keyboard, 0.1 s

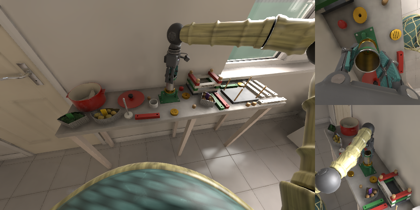R 86 349 582, -1 100 1, -43 0 -90, 57. Camera 520, 0 71 70, 100 0 0

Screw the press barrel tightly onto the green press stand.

> a1 f1 x9
